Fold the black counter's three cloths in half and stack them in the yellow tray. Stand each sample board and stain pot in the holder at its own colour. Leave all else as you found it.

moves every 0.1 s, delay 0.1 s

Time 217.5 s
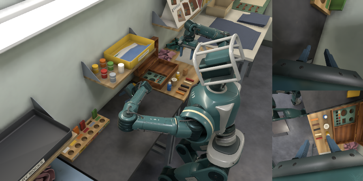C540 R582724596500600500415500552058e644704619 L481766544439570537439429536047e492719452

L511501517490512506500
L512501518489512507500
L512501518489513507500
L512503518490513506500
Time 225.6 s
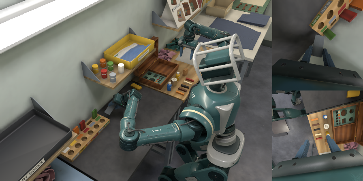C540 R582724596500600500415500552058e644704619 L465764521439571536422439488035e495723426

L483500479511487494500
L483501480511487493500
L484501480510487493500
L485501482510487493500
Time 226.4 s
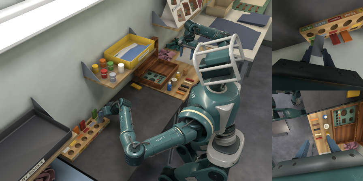C540 R582724596500600500415500552058e644704619 L452764505439571536426467441035e501727411

L488501493511488494500
L485502498511488494500
L480504503511488493500
L475505510511488493500
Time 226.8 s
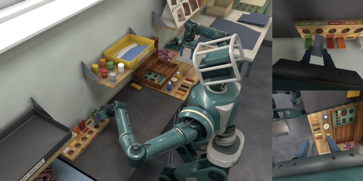C540 R582724596500600500415500552058e644704619 L446765502439570537437485424035e502728410

L472505513510489495500
L476505513506493497500
L482504511
L490501507
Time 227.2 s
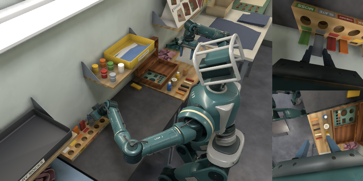C540 R582724596500600500415500552058e644704619 L434767506440570537449501414035e498730417

hold
hold
L500500499
hold
hold
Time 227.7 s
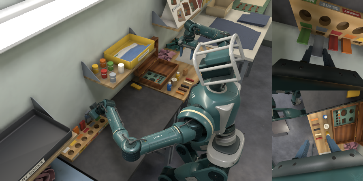C540 R582724596500600500415500552058e644704619 L432768508439570537449501414035e497730419

L500501500
L500503499500500499500
L501505499
L500506500
L500506500
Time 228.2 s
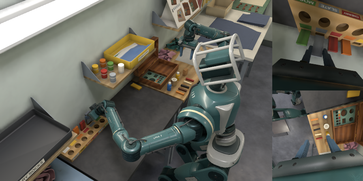C540 R582724596500600500415500552058e644704619 L432769508440571537449502414035e497731419

L500506500
L501505500
L500505500
L500506500
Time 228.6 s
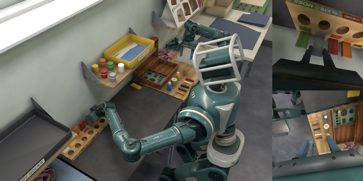C540 R582724596500600500415500552058e644704619 L432772508440571537449502414035e497732419

L500506500
L500506500e499498502
L500506500
L500505500
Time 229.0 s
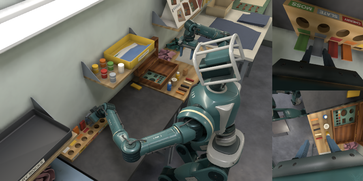C540 R582724596500600500415500552058e644704619 L432774508440571537449502414035e497732419

L500506500
L500505500
L500505500
L500505500
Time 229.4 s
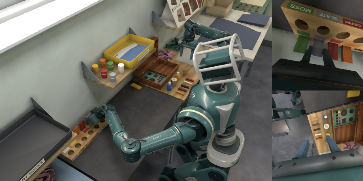C540 R582724596500600500415500552058e644704619 L432776508440570537449502414035e497732419

L500500500
hold
hold
hold
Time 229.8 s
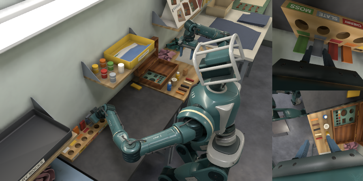C540 R582724596500600500415500552058e644704619 L432776508440571537449502414035e497732419

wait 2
L500500500500500500510
L500500500499500500509
hold
L500500500
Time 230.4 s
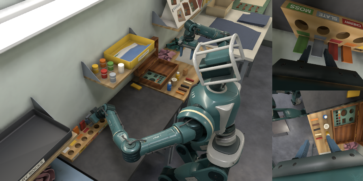C540 R582724596500600500415500552058e644704619 L432776508440571537449501414044e497732419

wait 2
L507492495
L514484491500501500500
L519480489497504502500
L521482490493508504500
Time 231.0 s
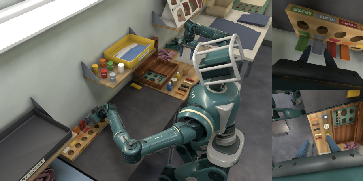C540 R582724596500600500415500552058e644704619 L435773506440571537448501414044e498731416

L521486494490511506500
L520491498489513507500
L517496502489513507500
L515499505489513507500
